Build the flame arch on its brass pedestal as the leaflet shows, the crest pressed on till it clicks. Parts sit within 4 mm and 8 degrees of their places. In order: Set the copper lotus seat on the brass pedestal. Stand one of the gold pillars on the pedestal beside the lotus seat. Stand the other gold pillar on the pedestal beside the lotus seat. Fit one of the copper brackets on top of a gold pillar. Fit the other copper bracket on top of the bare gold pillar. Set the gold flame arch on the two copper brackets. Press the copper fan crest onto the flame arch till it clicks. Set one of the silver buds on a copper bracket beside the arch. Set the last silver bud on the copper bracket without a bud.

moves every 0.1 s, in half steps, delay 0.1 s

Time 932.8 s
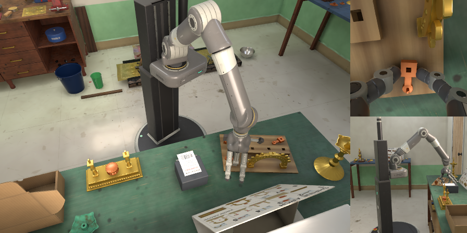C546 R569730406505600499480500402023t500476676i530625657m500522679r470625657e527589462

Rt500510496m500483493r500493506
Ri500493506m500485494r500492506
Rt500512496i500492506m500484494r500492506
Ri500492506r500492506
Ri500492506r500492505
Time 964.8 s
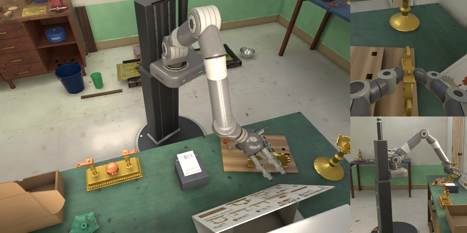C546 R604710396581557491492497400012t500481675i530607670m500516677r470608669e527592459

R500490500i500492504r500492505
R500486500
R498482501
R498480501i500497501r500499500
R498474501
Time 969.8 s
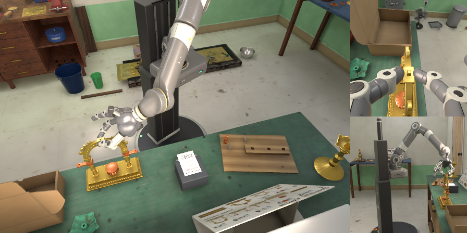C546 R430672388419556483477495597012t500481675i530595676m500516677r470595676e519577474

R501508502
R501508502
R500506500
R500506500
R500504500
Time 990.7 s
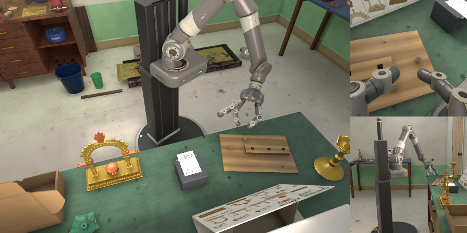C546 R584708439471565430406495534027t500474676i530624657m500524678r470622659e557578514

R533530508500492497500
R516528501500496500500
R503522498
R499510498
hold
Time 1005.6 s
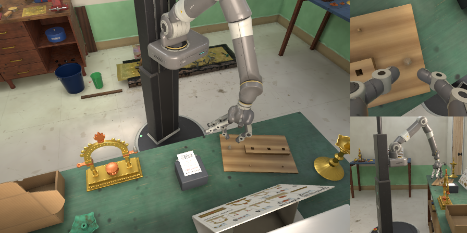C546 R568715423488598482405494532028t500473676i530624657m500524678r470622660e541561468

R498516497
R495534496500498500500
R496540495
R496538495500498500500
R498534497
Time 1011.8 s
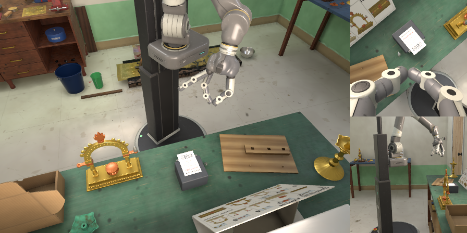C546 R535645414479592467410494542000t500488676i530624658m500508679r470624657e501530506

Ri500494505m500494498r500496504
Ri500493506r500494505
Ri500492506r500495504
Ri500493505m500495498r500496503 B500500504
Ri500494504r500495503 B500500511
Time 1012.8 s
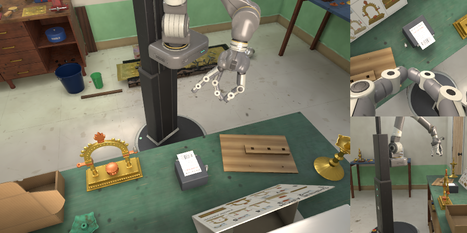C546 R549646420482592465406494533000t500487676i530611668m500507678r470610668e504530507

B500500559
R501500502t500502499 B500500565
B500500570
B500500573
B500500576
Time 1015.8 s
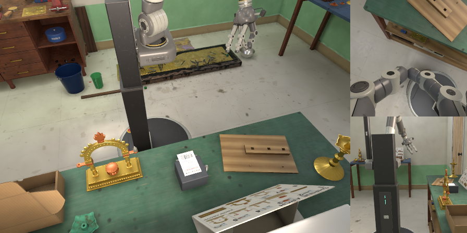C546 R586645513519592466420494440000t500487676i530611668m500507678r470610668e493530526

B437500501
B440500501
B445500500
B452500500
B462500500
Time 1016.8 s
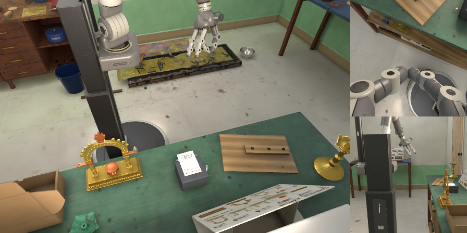C546 R542645504519592466420494440000t500487676i530611668m500507678r470610668e446530516

B500500475
B500500465
R500500497 B500500456
B501500448
B501500441
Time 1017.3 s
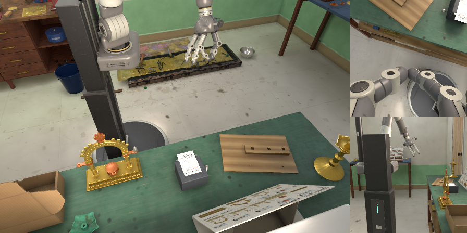C546 R539645487514592463413494451000t500487676i530611668m500507678r470610668e445530513

R499500498 B500500435
B500500429
B500500426
B500500424
B500500422
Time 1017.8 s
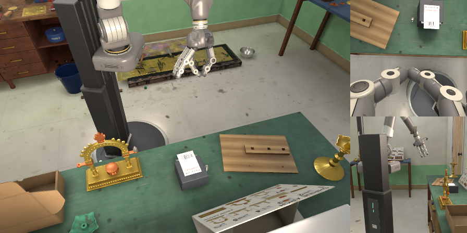C546 R525646454504592461403494475000t500487676i530611668m500507678r470610668e441530504

B500500421
R499500498 B500500424
B500500427
B500500431
B500500436
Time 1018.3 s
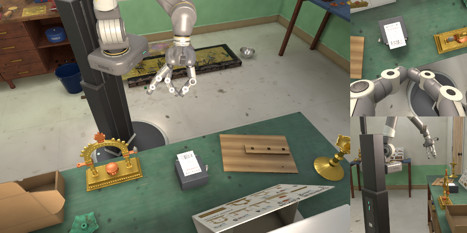C546 R500646424493592462400494505000t500487676i530611668m500507678r470610668e435530496

B500500443
R501500502 B500500451
B500500459
Rt500501499 B500500468
R501498502 B500500477
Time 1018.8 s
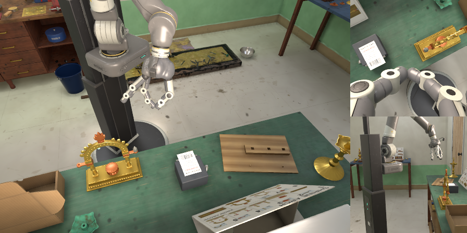C546 R480646408486592464403494524000t500487676i530611668m500507678r470610668e429530492

B500500488
R503500500t500502499
hold
R500500500
hold
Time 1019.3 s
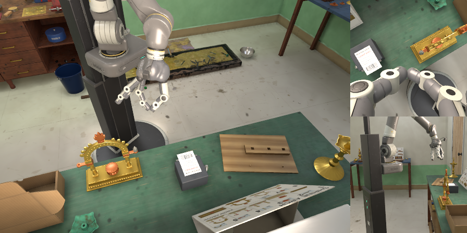C546 R476646406484592464404494527000t500486675i530611668m500507678r470610668e427530491

hold
hold
R514516499500504500500
R530532497499510498500t500498500i500503498m500503500r500503498
R545546494497514500500t500488500i500509493m500515500r500509493
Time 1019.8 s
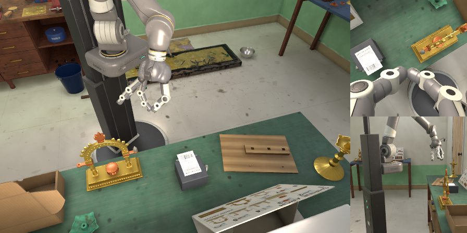C546 R478648406484592464405494529000t500486675i530611668m500507678r470610668e428531489

R557556493497516500500t500482500i500513490m500523500r500513490
R567568493497518500500t500483500i500511491m500521500
R576578491496522498500m500512500r500507495
R580582490496524498500t500495500
R583584491494524499500
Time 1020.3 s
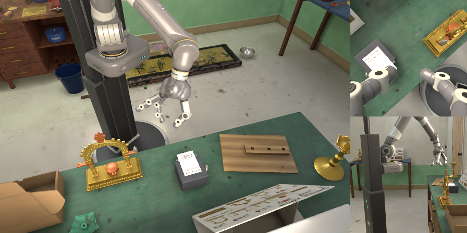C546 R496666404478591466412496547038t500468676i530624657m500530678r470624657e439542465

R583584491494524499500
R584584493496524498500t500501500m500499500
R583586491496524498500
R583586491494524499500e586594469
R580582490494522499500
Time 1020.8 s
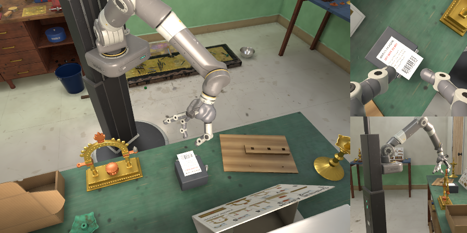C546 R519690401469590470426497567039t500468676i530625657m500530678r470625657e464564450

R576578491494520499500
R566570491496518498500
R557562493496516498500
R541554492496512498500
R530548493498508497500e522560493
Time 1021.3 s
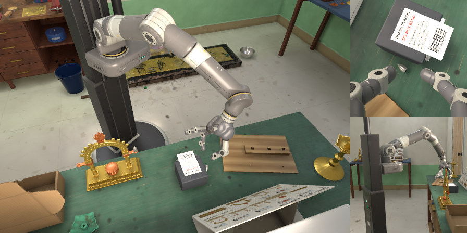C546 R537710399463589473440499580038t500468676i530625657m500529678r470625657e485591447

R514538492498506497500e501548482
R501530492
R496516495
hold
hold
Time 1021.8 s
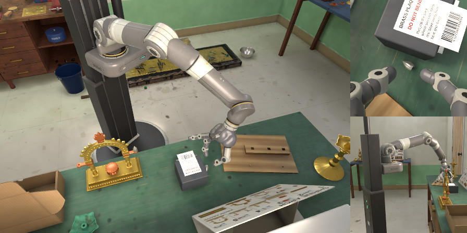C546 R539718397463589473443501582038t500468676i530625657m500529678r470625657e488602444

hold
R496516495500506500500
R490534490500512500500
R488542487500512500500
R489540488500510500500e495540486
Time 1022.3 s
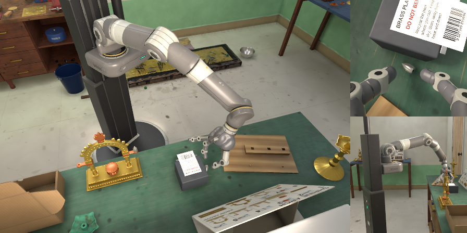C546 R538723396461589476448501585038t500468676i530625657m500529678r470625657e488606444

R490534493500506500500e489538481
R491530494
R494524495
R495518496500500500500
R498510494
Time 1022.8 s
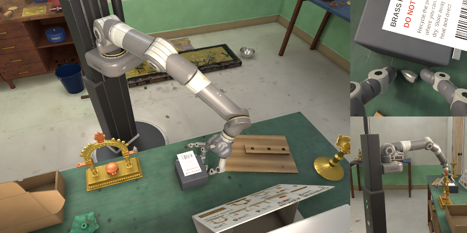C546 R535732394460589477451500587038t500468676i530625657m500529678r470625657e487614441

R501502492
R505500494500498500500
R509500496500496500500
R513500498500496497500t500499501
R513500500502496496500
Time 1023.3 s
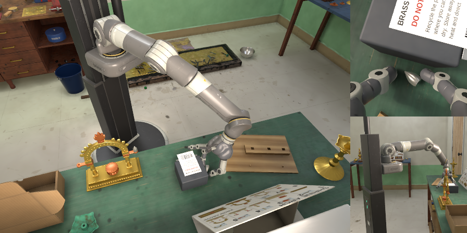C546 R537732392461589477449500586037t500469675i530625657m500529678r470625657e488617441

R513500500504498495500
R514500499505500494500
hold
R503502500
Rt500499500
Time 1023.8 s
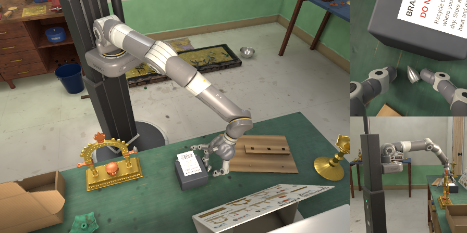C546 R540732392465591479449500586038t500469676i530625657m500529678r470625657e487617441

hold
hold
R506500498502502493500
R513498498508506487500
R512498493508510484500
R512498489508516484500e472506479
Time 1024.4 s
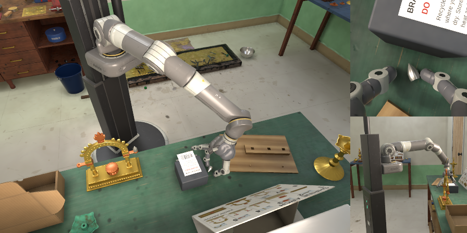C546 R542732392469593481450501587038t500468676i530625657m500529678r470625657e486616439

R512498489509520481500e464510472
R508500487510520480500e463510470
R506498485510520480500
R506498485506518481500t500501500
R498500494506512481500e455494469
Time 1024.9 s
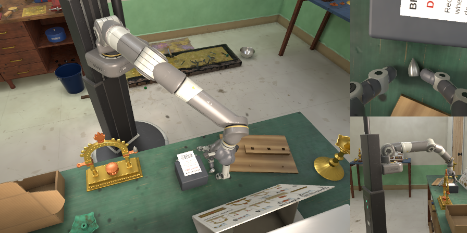C546 R545732389484598494467501594038t500468676i530625657m500529678r470625657e477619433

R489500506505506484500
R486500508503502488500
R492500509
R495500506
Rt500499500
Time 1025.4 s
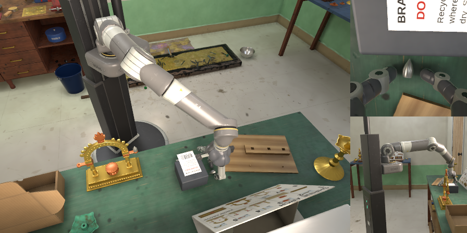C546 R543732390496600497473501596037t500469676i530625657m500529678r470625657e467615427

hold
hold
R500502497t500503500m500498500
R502504493t500511500m500490500
Rt500512500m500489500
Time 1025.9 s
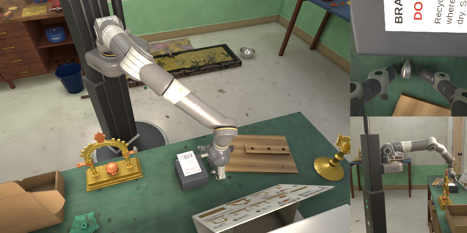C546 R543732390496600497473501596037t500468676i530625657m500529678r470625657e467615427

Rt500512500m500488500
Rt500503499i500499501m500496499
Rt500507497i500494505m500490496r500497503
Rt500511495i500493506m500484493r500493506
Ri500492506m500484494r500492506
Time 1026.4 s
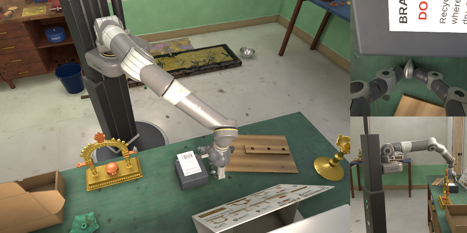C546 R543732389496600497473501596015t500479676i530623658m500518677r470624658e468615427

Ri500492506r500492506
R499496498t500510497i500492506r500492506
R499492498i500492505r500492505
R500488500i500492505r500492505
R501484502i500492505r500492505
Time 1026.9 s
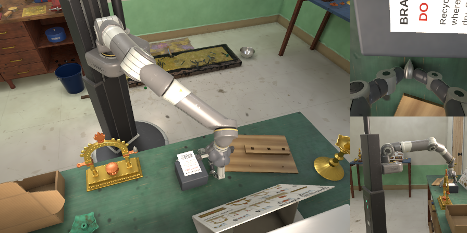C546 R543732389496600497473501596013t500481675i530611667m500517677r470612667e467615427

R504474505500502500500i500492505r500492505
R507466512500506500500i500492505r500492505
R517474533500514500500i500492504r500493504
R529490553501520502500e518488514
R536498563501526502500
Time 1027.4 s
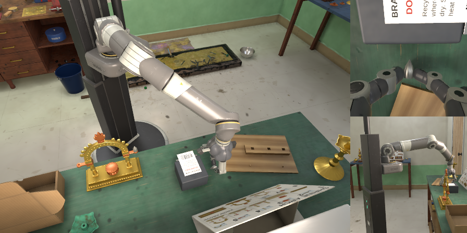C546 R545725393496600498478501598013t500481675i530599675m500517677r470600675e468609428

R536500565501528502500
R536498565500526500500
R537498567500526500500i500498501
R536500565500526500500
R534500559500526500500e527500520
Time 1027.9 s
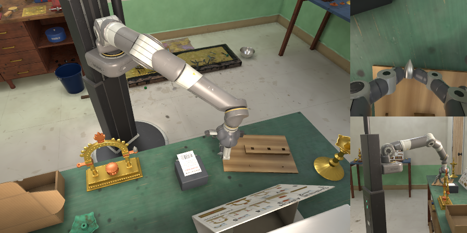C546 R555725411495600499504501600013t500481675i530596676m500517677r470598676e477606434

R530500555500522500500e518510511
R526502548502518499500
R519512536502514499500
R512522523500510500500
R506524511
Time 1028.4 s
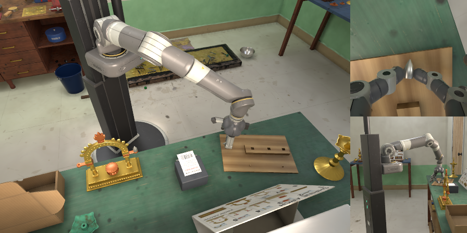C546 R563726425495600500524501597013t500481675i530594677m500517677r470598676e483607439

R501518502
R499508498
hold
R500500500
hold
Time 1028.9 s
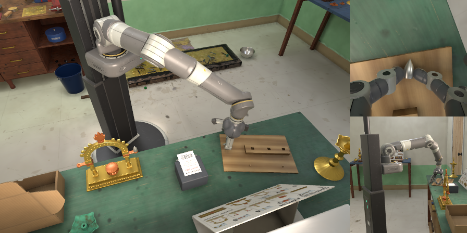C546 R564730426495600500526501597013t500481675i530594677m500517677r470598676e485609440

Rt500507497m500488495
R500500500t500502499m500496499
Rt500499500m500501500
Rt500498500m500502500
Rt500497500m500503500
Rt500496500m500504500
Rt500493500i500515492m500507500r500513492
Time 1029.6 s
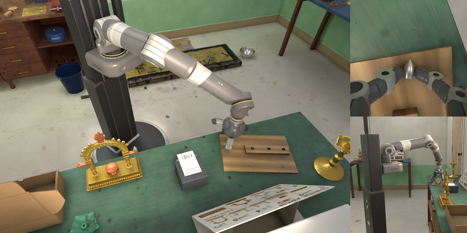C546 R564730426495600500526501597018t500479675i530594677m500520678r470598676e485609440

Ri500517491r500516490
Rt500495500i500517490r500516490
Ri500516489r500515489
Ri500513490r500512491
Ri500510492
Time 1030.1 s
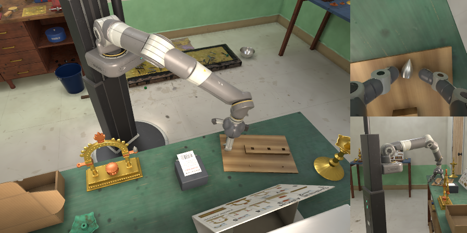C546 R564730426495600500526501597032t500472675i530614665m500527678r470616664e485609440

Rr500504496
Ri500504496
Ri500502498r500501499
Rr500503497
Ri500503497r500503497e504494505
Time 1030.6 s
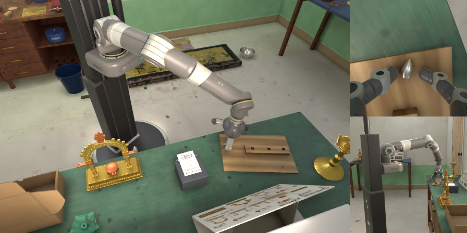C546 R564730426495600500526501597033t500471675i530623659m500527678r470620661e485609440

Rr500505496e511488512
Re514486515
R500492500r500505496
R497476500499502496500r500504497
R497464500498502491500r500502498
